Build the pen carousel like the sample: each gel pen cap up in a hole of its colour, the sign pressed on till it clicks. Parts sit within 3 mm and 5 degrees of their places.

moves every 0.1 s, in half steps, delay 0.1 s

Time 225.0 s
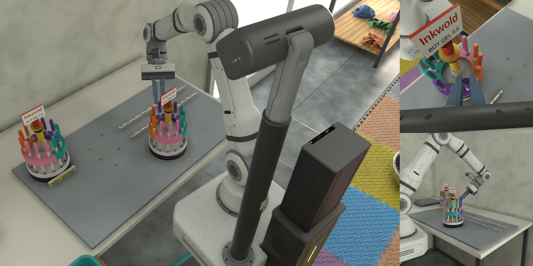C544 R481716500510571431401501486010e520622477

R500500500
hold
R500500500500500500506
hold
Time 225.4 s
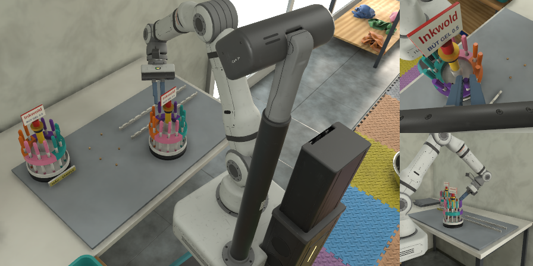C544 R481716500510571430401500486010e520622477

hold
hold
hold
hold
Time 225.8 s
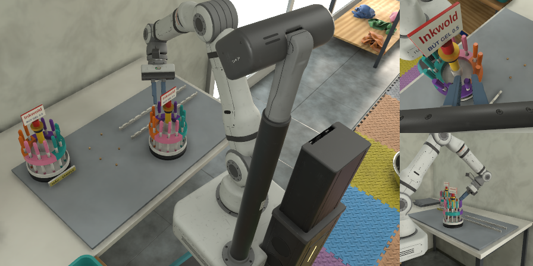C544 R481716500510571430401500486016e520622477

hold
hold
hold
hold
R498482518
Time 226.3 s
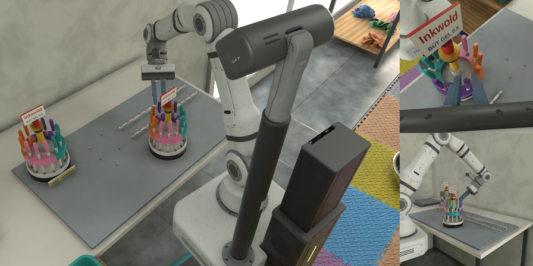C544 R481716500510571430401500486016e520622477

R495460535500500500533
R495438540
R496424531
R496418527
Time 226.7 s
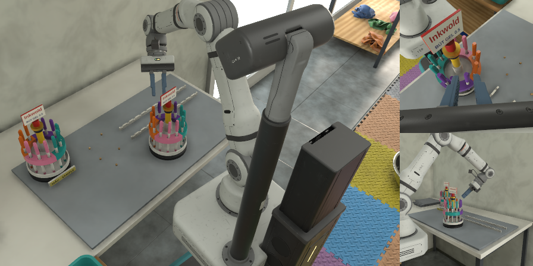C544 R480707507510571430401500486032e521622477

R496426527
R498450521
R499476512
R499492504
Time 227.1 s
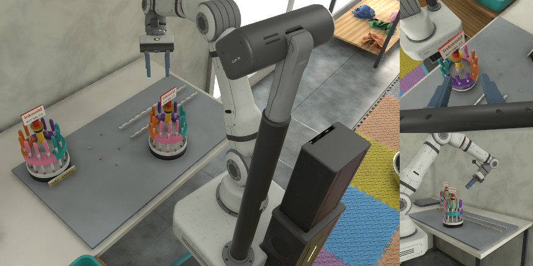C544 R480694511510571430401500486049e522621477

hold
hold
hold
hold
